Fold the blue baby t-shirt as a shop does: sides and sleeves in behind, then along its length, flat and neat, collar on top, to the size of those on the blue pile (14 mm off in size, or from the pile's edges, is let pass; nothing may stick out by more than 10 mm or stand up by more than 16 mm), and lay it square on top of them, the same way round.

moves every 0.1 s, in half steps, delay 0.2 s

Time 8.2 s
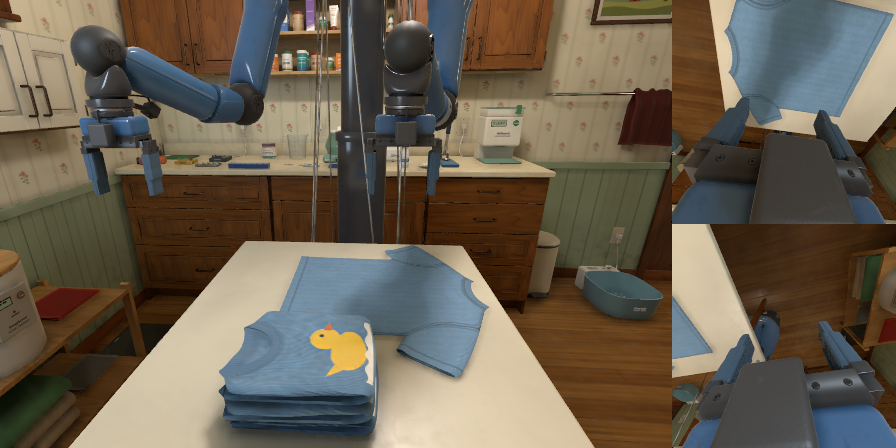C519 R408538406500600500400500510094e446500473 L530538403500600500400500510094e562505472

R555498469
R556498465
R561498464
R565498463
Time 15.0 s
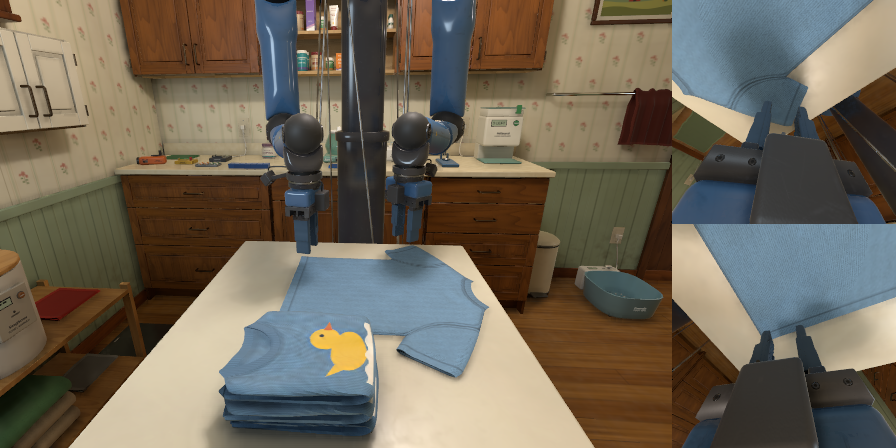C519 R486573421500600500475500403030e466519497 L540573436500600500445500584032e578518505

R499510527500484500500 L504510515500510500500
R500508523500486500500 L504508512500508500500
R500504513500492500500 L502504506500506500500
R500502503500498500497 L500500503500502500497
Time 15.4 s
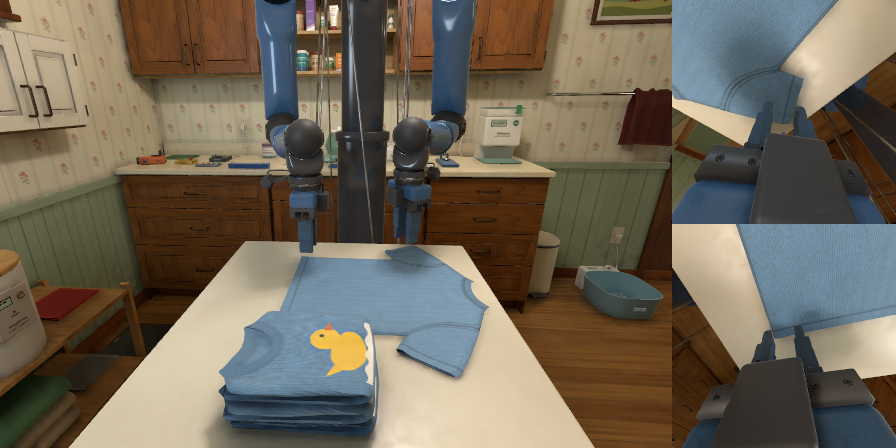C519 R485575428500600500489500401030e464519504 L541575439500600500453500588032e580517509

R498500501500500500497 L500500500
R500500500500500500497
R500500500
hold
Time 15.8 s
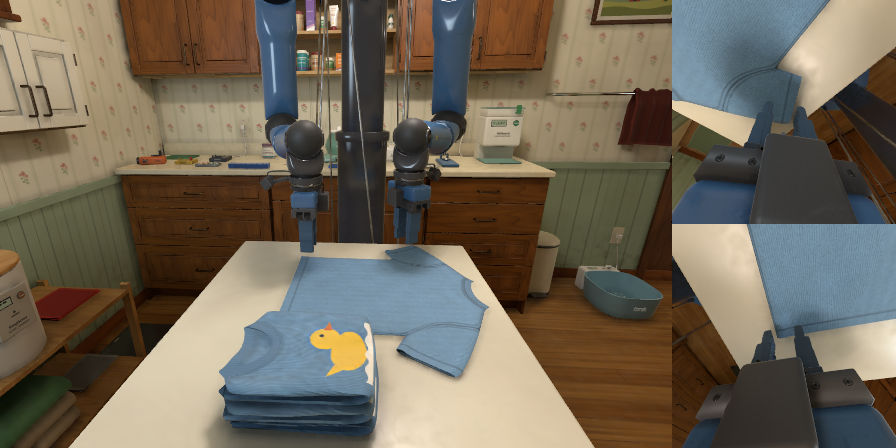C519 R485576429500600500492500400028e463519505 L541576440500600500454500589030e580517509

hold
hold
hold
R501500502 L501500502
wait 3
R500504497 L500504500
R500512497 L500512500
R500516497 L499516498
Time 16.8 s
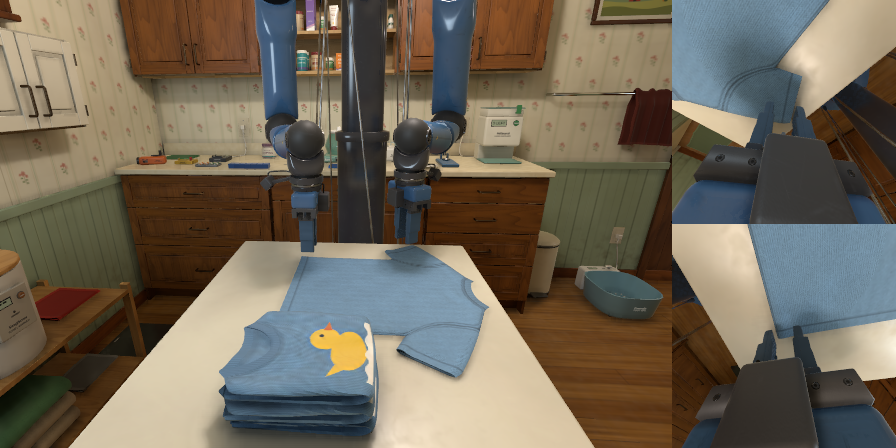C519 R486576429500600500492500400027e463519506 L541576440500600500454500589029e580517509

R497518497 L500516497
R497516497 L502516499
R500512497 L500514500
hold
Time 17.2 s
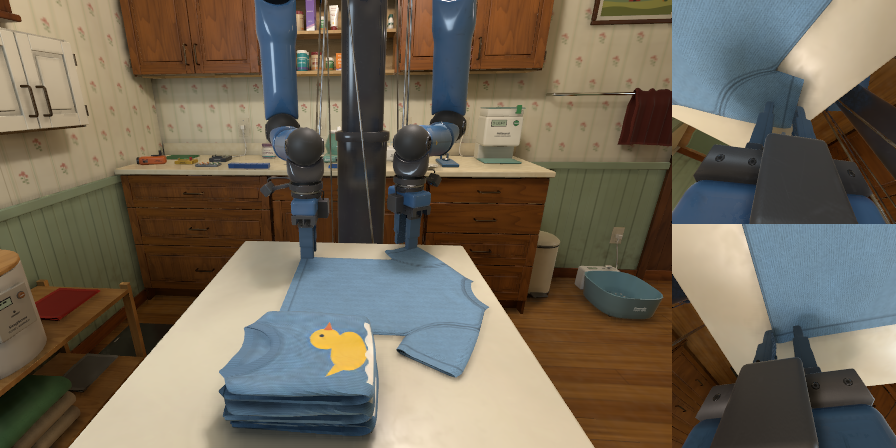C519 R485580428500600500492500400027e463519505 L541579439500600500454500589029e580517509

R500502500
L500500500
hold
hold
R500500500 L500502500
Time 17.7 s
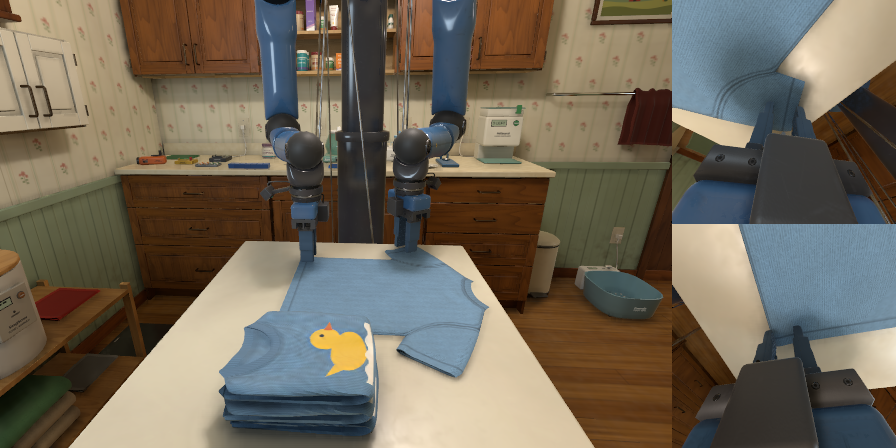C519 R485581428500600500492500400027e464519505 L541581439500600500454500589029e580517509

R500502500 L500504500
R500504500 L500504500
L500504500
L500504500
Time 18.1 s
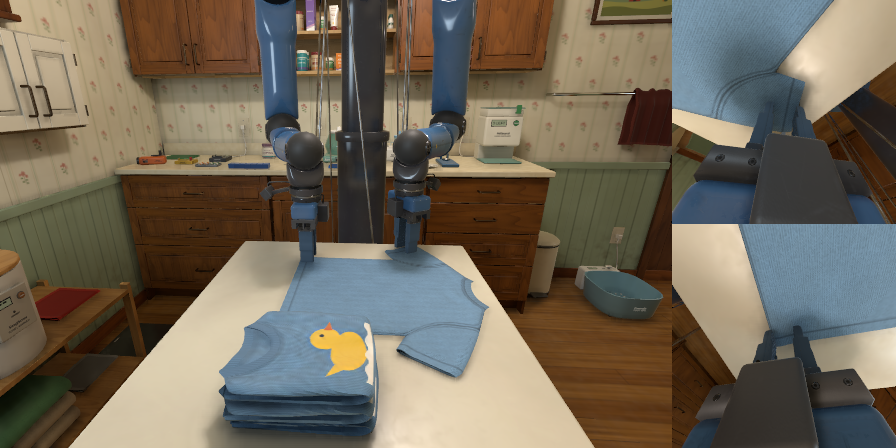C519 R485581428500600500492500400027e464519505 L541581439500600500454500589029e580517509

R500500500 L500506500
R500502500 L500506500
L500504500
L500504500
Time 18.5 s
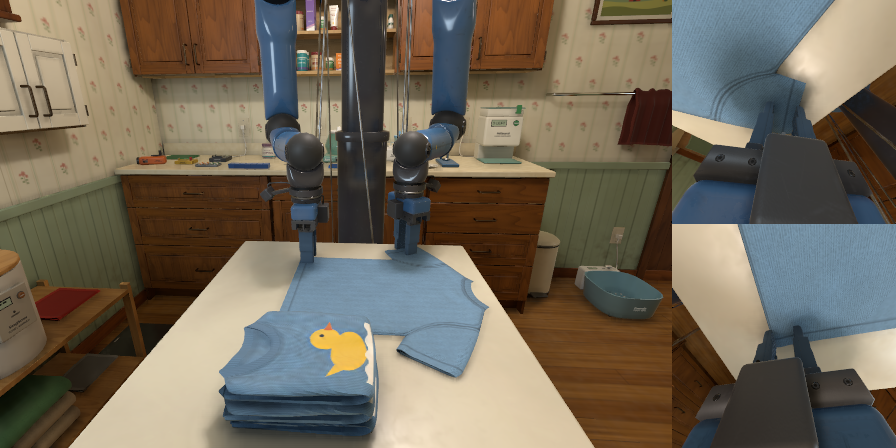C519 R485582428500600500492500400027e464519505 L541583439500600500454500589029e580517509

R500502500 L500506500
hold
R500502500
hold
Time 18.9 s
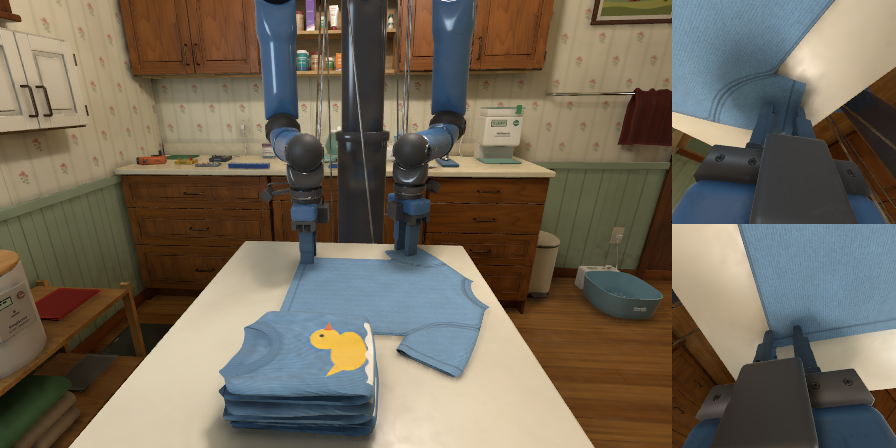C519 R485582428500600500492500400027e464519505 L541583439500600500454500589029e580517509

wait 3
R500502500
R502504499
L500504500
R499500498
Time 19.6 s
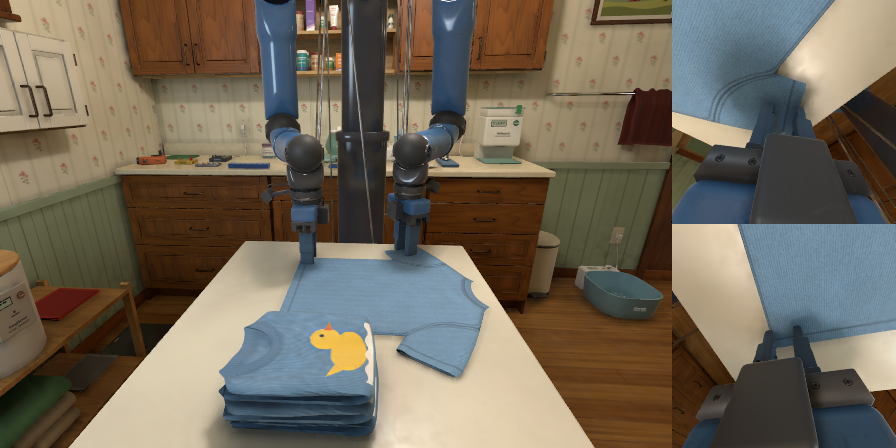C519 R485583428500600500492500400027e464519505 L541583439500600500454500589029e580517509

R499502498
hold
R500502500 L500506500
hold
R500504500
R499504498500500500497 L500504500500500500496
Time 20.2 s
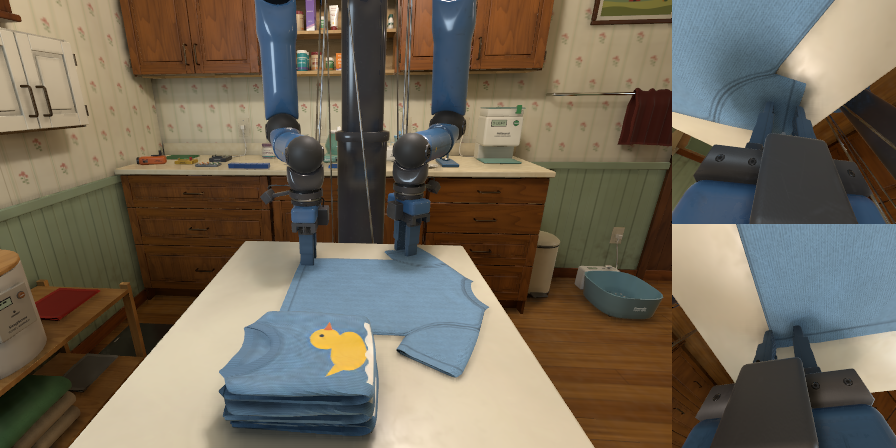C519 R485583428500600500492500400027e464519505 L541583439500600500454500589029e580517509

R500502497 L502504499
R499502496502500499492 L502506496500500500490
R499504496 L503506495500500500490
R501504494 L503504495500500500497
R501504494501500502497
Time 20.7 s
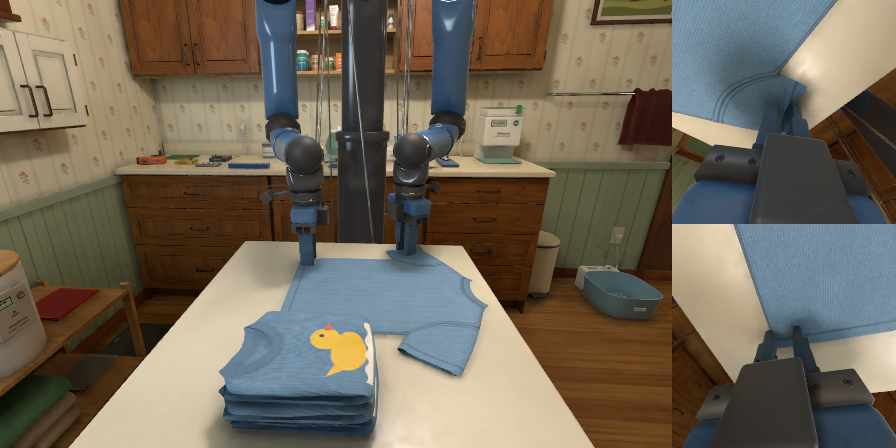C519 R485583427501600500492500400020e464519504 L541583439500600500454500589020e580517509

R501504494501500502494 L503506495500500500495
R500504497 L503506495
R500504497500500500497 L503506495500500500490
R499504496 L503506495
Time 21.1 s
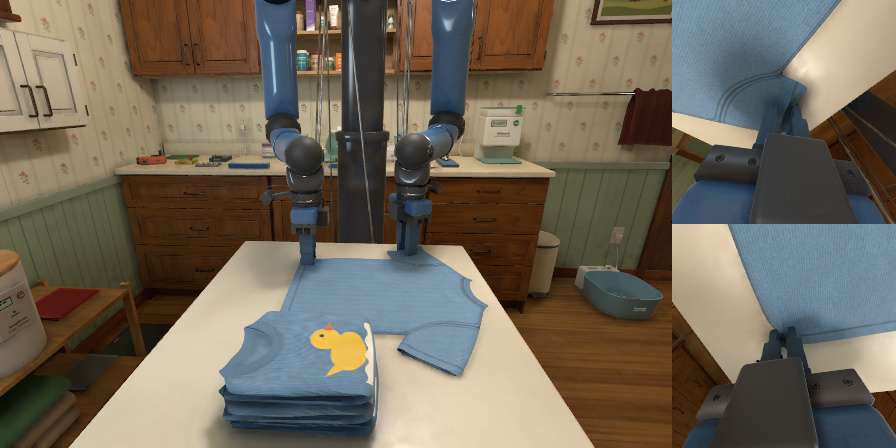C519 R485583426500600500491500400013e464519503 L542583438500600500454500589016e579517508

R499506496500500500497 L503504495499500498497
R499506496 L503504495
R499504496 L503506495
R501506494 L503506495
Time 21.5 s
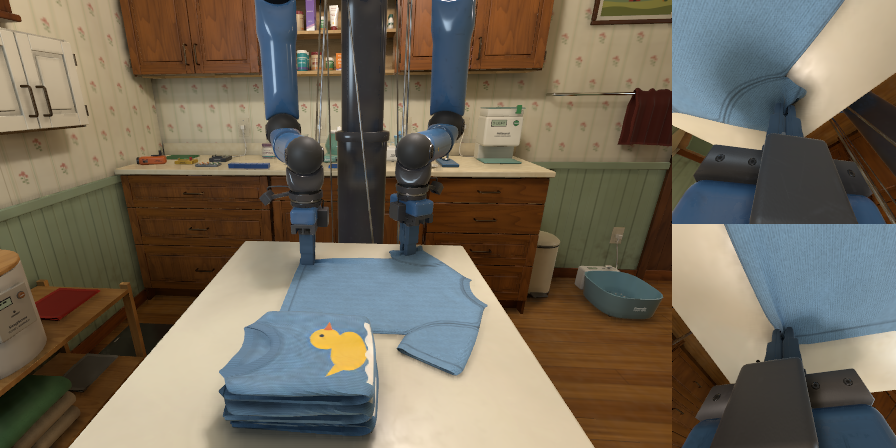C519 R485583426500600500491500400005e464519502 L542583437500600499455500589005e579517508

hold
hold
R500504497
hold
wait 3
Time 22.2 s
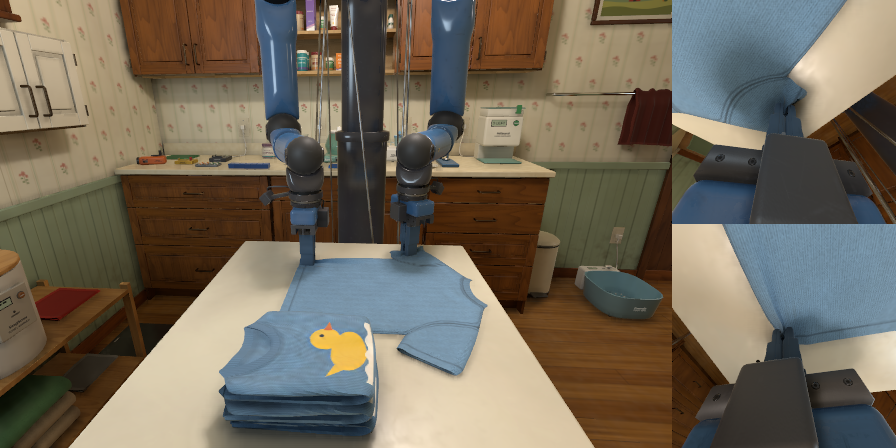C519 R485583425500600500491500400005e464519502 L543583437500600499455500589005e579517508

R499502498 L502504499
hold
R500504497 L502506499
hold
R500504500
hold
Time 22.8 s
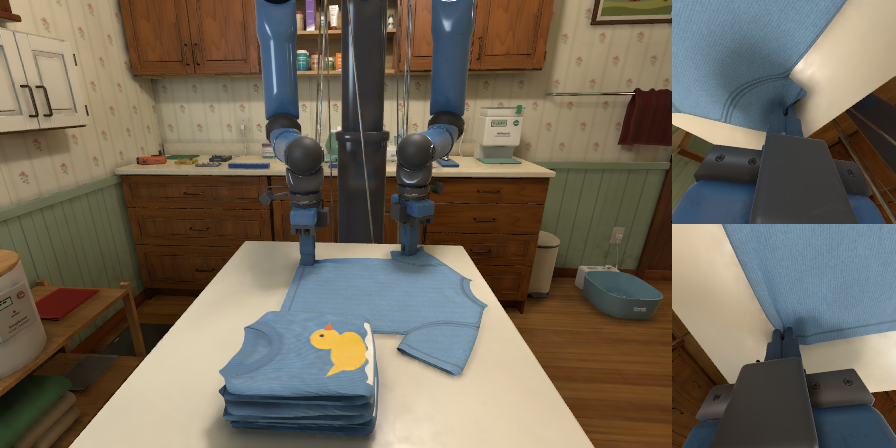C519 R485583425500600500491500400005e464519502 L543583437500600499455500589005e579517508

hold
hold
hold
hold
hold
hold
R500506500
hold
R500504500
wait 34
R499500498 L500498497502500499500
R499494498 L501490494
R500490497 L501486492500502500500
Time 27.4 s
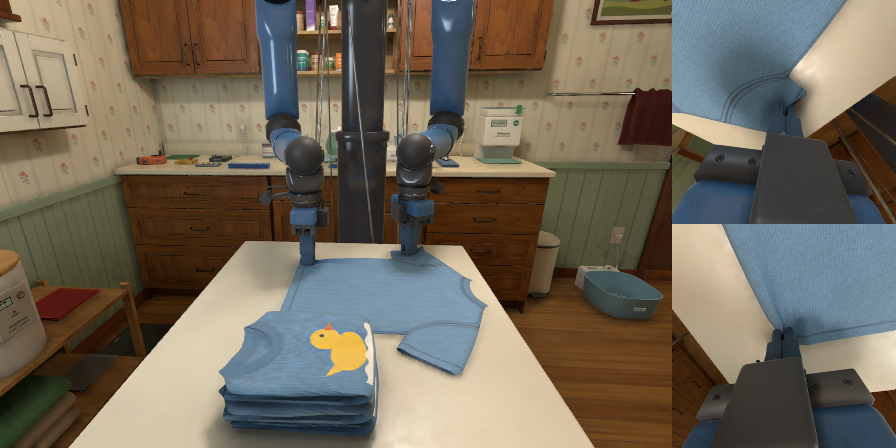C519 R485583425500600500491500400005e464519502 L543583437500600500455500589005e579517508

R500490497 L499484493499504498500
R500492497 L499484493499506496500
R499494498 L500482490499506496500
R499494498 L498482488500506497500
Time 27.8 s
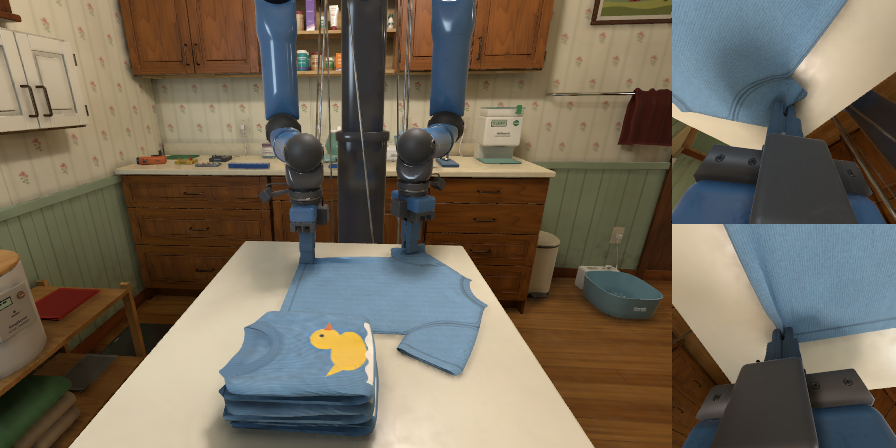C519 R485581424500600500491500400005e464519502 L543580435501600500456501590005e578518507

R500492497 L498482488502508496500
R501492494 L500482487501510494500
R499494496 L499482486501510494500
R500494497 L499482486501510494500
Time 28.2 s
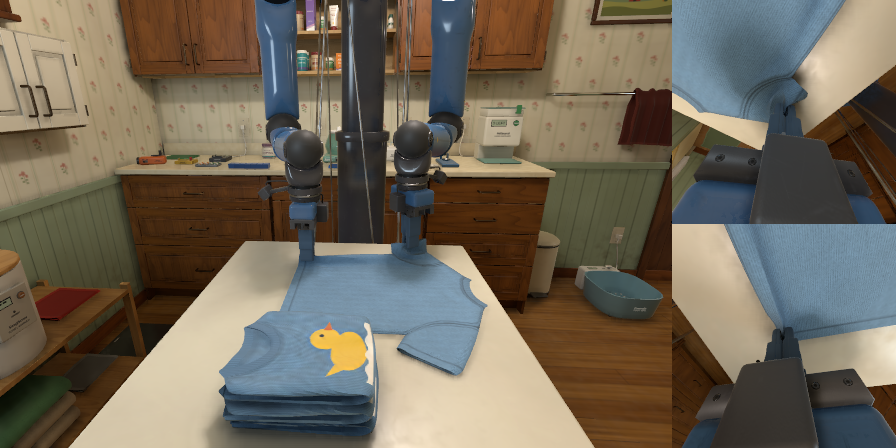C519 R485580424500600500491500400005e465519501 L542576433504600500462502592005e577518504

R500494497 L499482486501512494500
R499496496 L499482483501514494500
R499496496 L499484480501514494500
R499496496 L498486481501514494500
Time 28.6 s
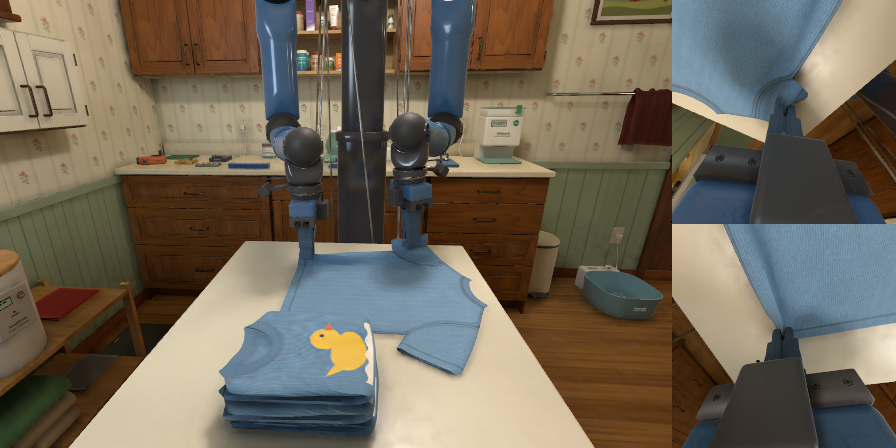C519 R485578423500600500491500400005e465519500 L542572429509600500470503595005e575519500

R499494496502500499500 L498486481502516493500
R499494496 L499486480502516493500
R501496494503500500500 L499486480501516494500
R501498494 L499490480502516496500
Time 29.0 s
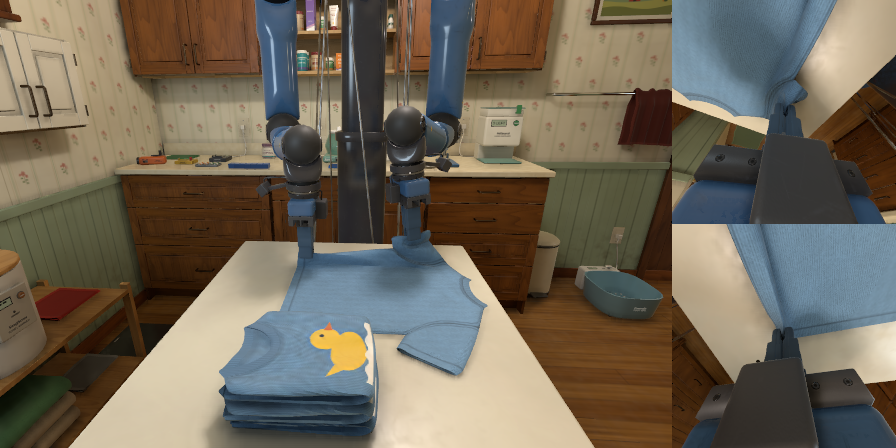C519 R485577422500600501491501400005e465519499 L542569425513599499482503598005e573519495

R501496494503500500500 L499492480502518496500
R499496496506500501500 L498492478503518497500
R499498496507500499500 L498492478503518497500
R499498493506500498500 L498494478502518499500
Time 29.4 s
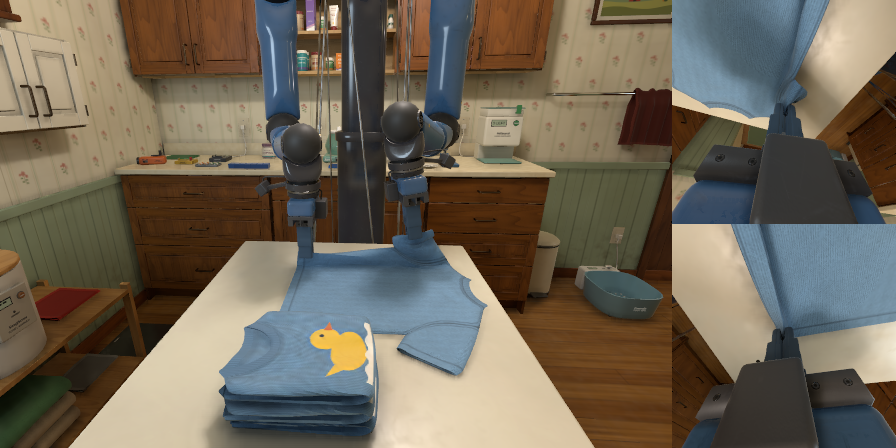C519 R485577421500600503491503400005e466519497 L541566420517599499495502600005e570519491

R499498493507500499500 L498498478502518499500
R499498496507500499500 L498498476504518499500
R501498494507500499500 L500500477506518501500
R501500494507500499500 L500502477506518501500
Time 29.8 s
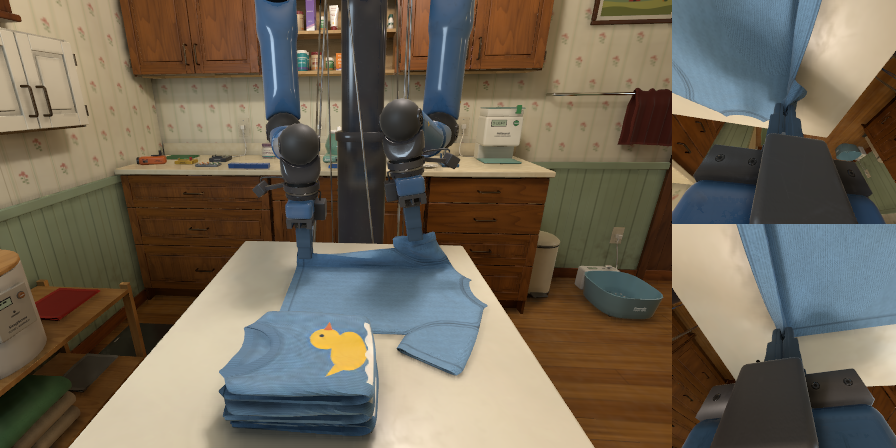C519 R485576419501600508491509401005e466518493 L541565415517598498509500600005e568519487

R499500493507500499500 L498504478508518501500
R499500493508500501500 L498504478510516502500
R499500496508500501500 L498506481510514502500
L498504488506508501500
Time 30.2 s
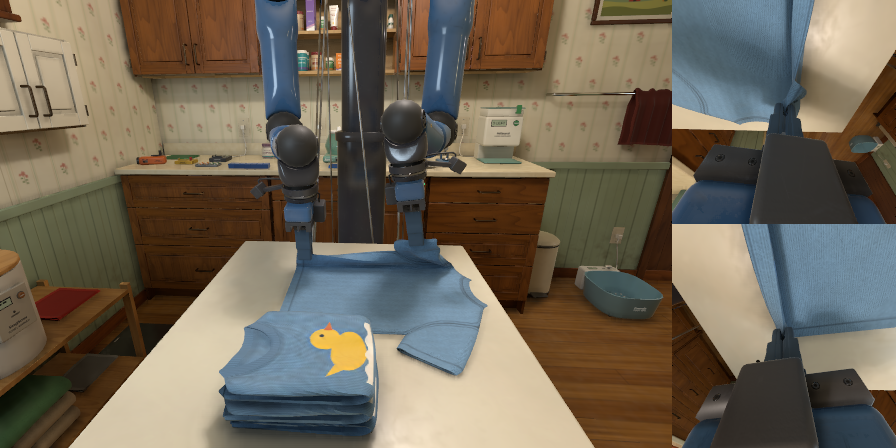C519 R485576418501599514492514401005e467518488 L540566410517599502523494597005e565518481

L500500497
hold
hold
hold
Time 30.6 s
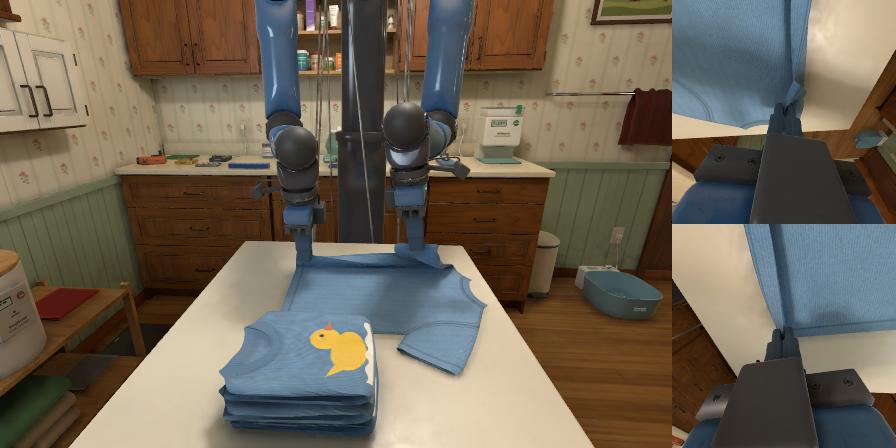C519 R484576417501599517492517402005e468517486 L540567408516599505527491596005e564517477

hold
R500500497504500499500 L500502490506508501500
R499498496509500498500 L499506483511514501500
R499500493510500500500 L499510480514514502500
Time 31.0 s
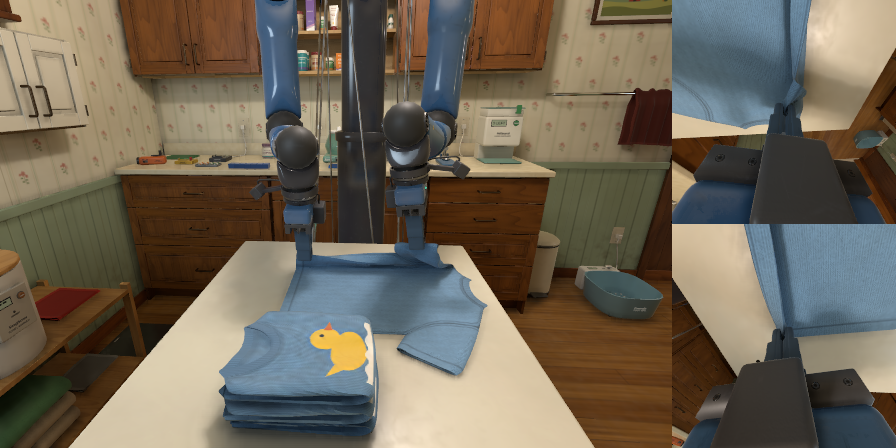C519 R484576417501598517492517402005e468517486 L540567408516599505528490595005e564517477

R501502494510500500500 L498510478514514502500
R499502496510500500500 L498512481514514499500
R499502496507500499500 L499514483514514499500
R500502497507500499500 L499514483513512500500
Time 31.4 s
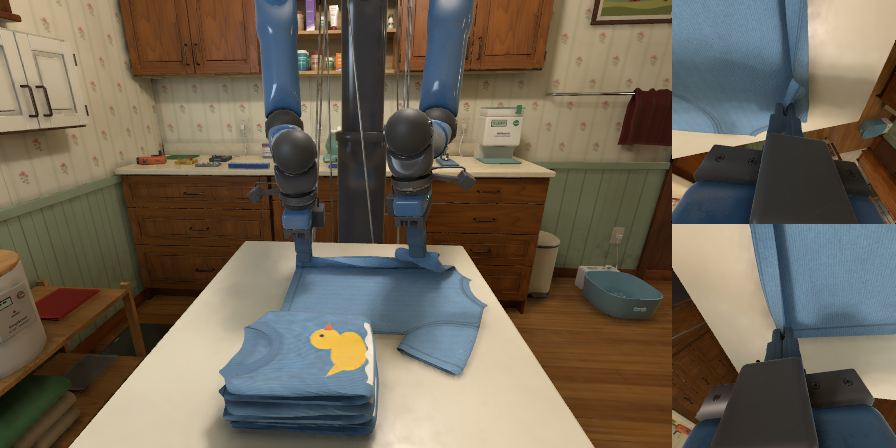C519 R484576416502597525492525403005e468516481 L540569403517598514539481590005e561515470

R500502497510500500500 L500514484513512500500
R499504496510500500500 L499516486513510500500
R499504496507500499500 L499516486512510498500
R500504497507500499500 L499516486512510498500
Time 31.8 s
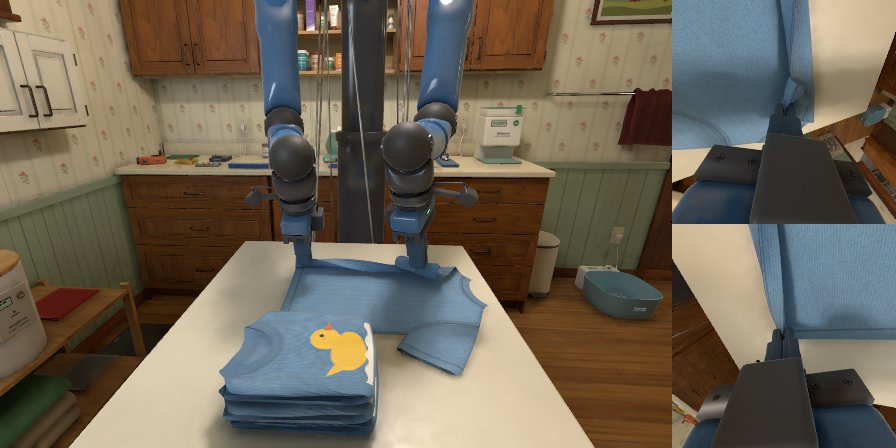C519 R484577415503595531492531405005e469515476 L540572400519595523547471583005e558512462

R500504497507500499500 L498516488512508498500
R500504497506500501500 L500514490510506497500
R500504497504500499500 L500514490510506497500
R500504497504500499500 L498512491509506498500
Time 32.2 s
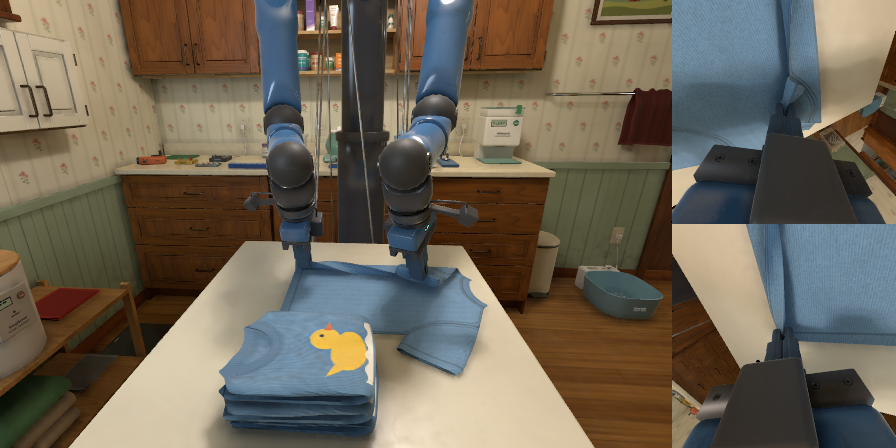C519 R484578414503593537492537407005e469513472 L539576397523593530552462577005e555508453

R499504498504500499500 L499512493506504498500
R499504498504500499500 L499510493505502496500
R500504500503500500500 L499508496505502496500
hold
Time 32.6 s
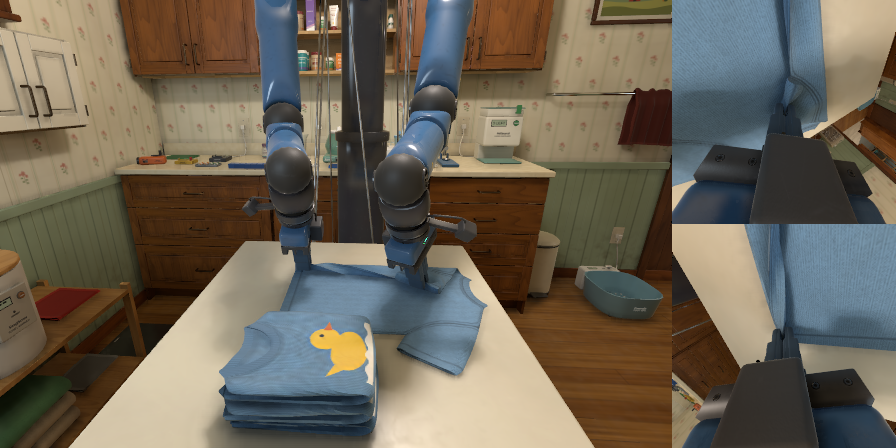C519 R484579414504592540492540409005e470512469 L539579395526590535553456573005e553504446

R500500500
R500500500
hold
hold
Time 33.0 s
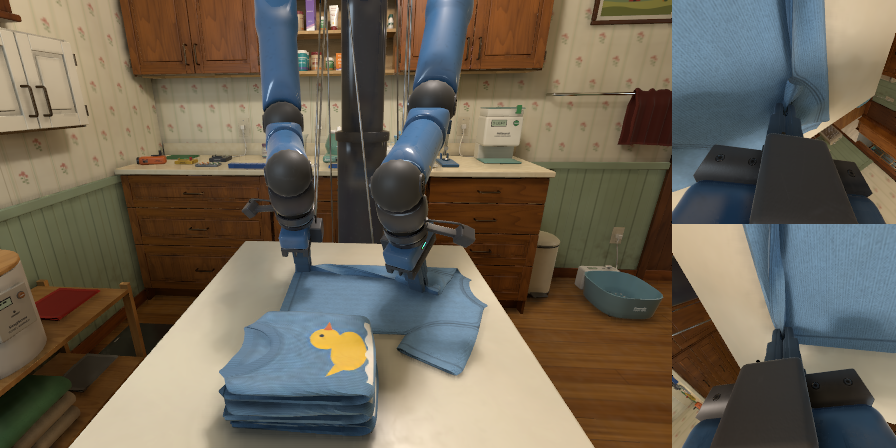C519 R484580414504591540492541409005e470511468 L539580394527589536553455572005e551502443

L502494499
L500488497
L499486496
L499486493
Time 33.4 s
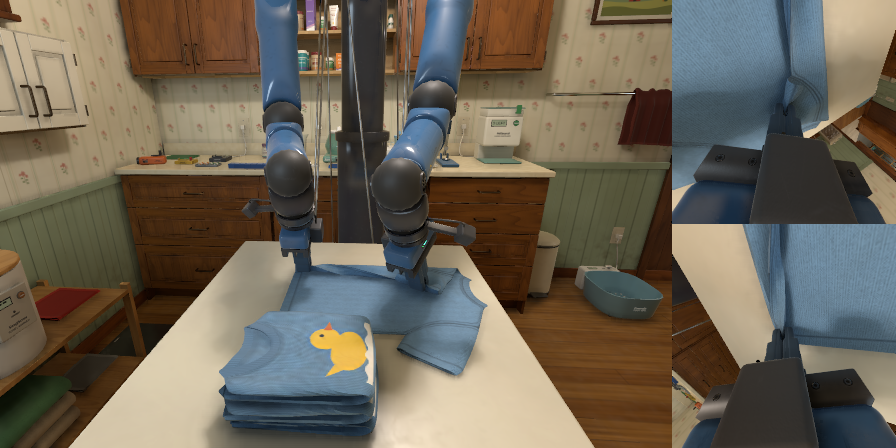C519 R484580414504591540492541409005e470511467 L539579394527589536553455572005e551502444

L501490492
L501492492
L498496491
L498500491
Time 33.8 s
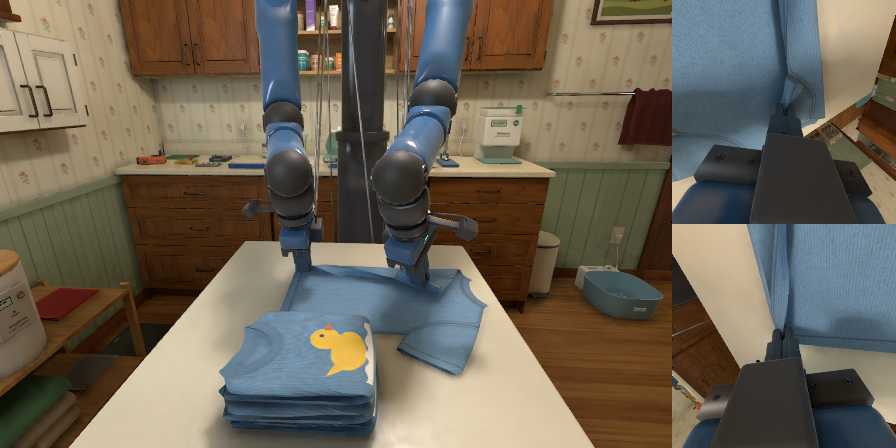C519 R484580414504591540492541409005e470511467 L539577393527589536553455572005e551501443

L500502490
L500504490
L499508493
L501510494
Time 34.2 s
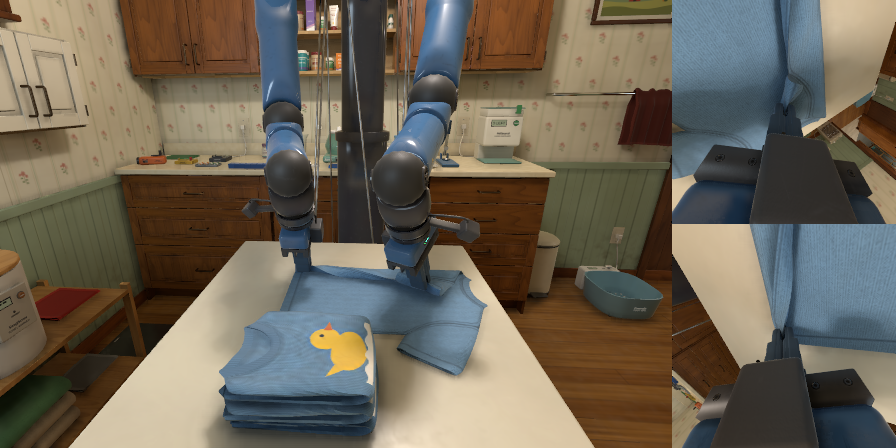C519 R484580414504591540492541409005e470511467 L539577390527589536553455572005e550499440

L501512494
L500512497
L499506498
L500502500
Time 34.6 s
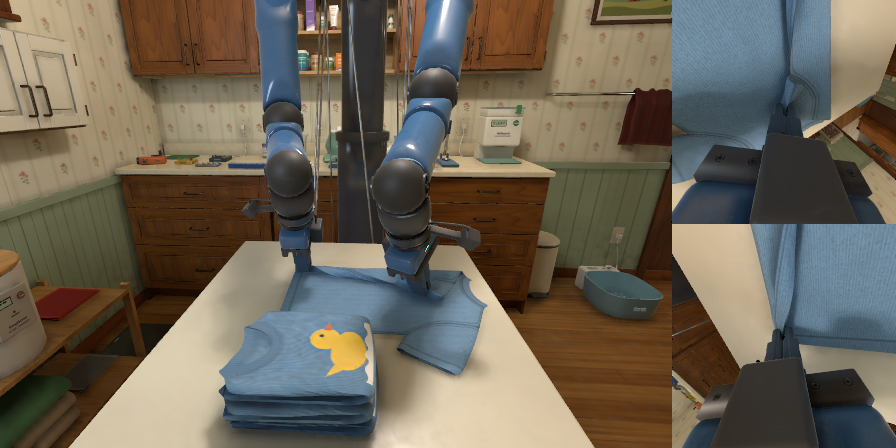C519 R484580414504591540492541409005e470511467 L539580389527589536553455572005e549496437

hold
hold
R500498500500500500504 L499498498500500500504
R500498497500500500512 L497498497500500500513
R499498496 L496496495
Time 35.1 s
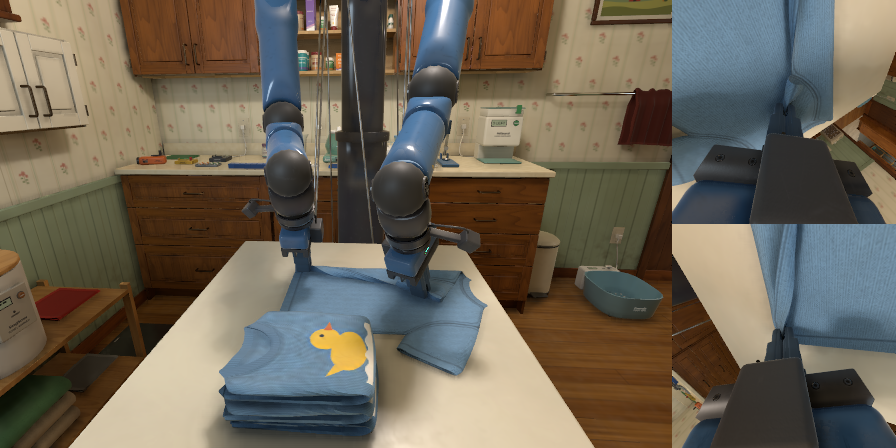C519 R484580414504591540492541409005e470511467 L539580389527589536553455572005e549496436

R499498496500500500519 L497496497500500500520
R499496496 L497496497
R499496496 L497496497
R500498497
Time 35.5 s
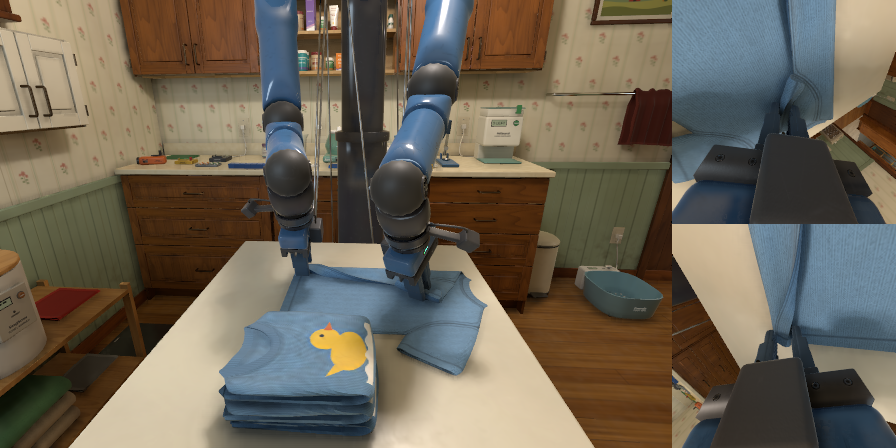C519 R484580413504591540492541409024e470511467 L538580388527589536553455572023e549495435

hold
hold
hold
R500500497497500500500 L499500498497500503500
R499500493493500501500 L495500494494500505500
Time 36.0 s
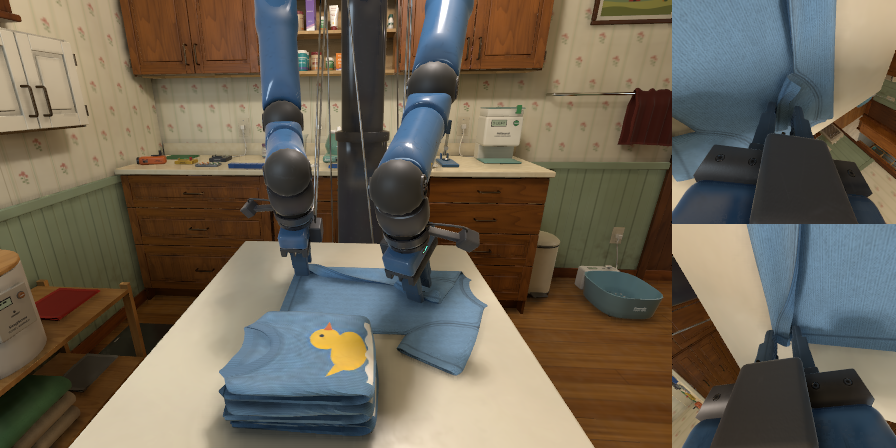C519 R484579412504591540492541409024e470511466 L538579388527589536553455572025e548494434

R500500490491500502500 L494500492492500506500
R498500488490500500500 L494500489491500508500
R499500486487500500500 L494502489491500508500
R499500486487500500503 L493500488488500507503
